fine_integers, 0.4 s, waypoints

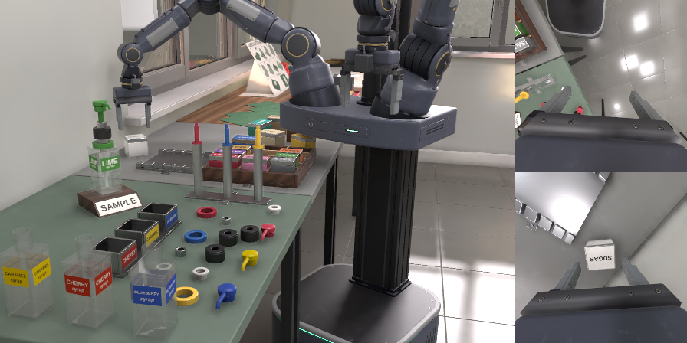R 407 -599 97, 0 0 -100, 90 -43 0, 77. L 409 237 259, 0 0 -100, 0 100 0, 110. Base. Camera 1537 862 495, -73 -62 -29, -64 77 0
40658,-59935,9697,26544,16702,-3,7706,40896,23676,25938,-2,-31399,-9,11000,0,0,0

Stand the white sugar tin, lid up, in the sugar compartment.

40636,-59669,5248,26538,16706,1,7706,40893,23676,25939,-2,-31398,9,11000,8,27,4
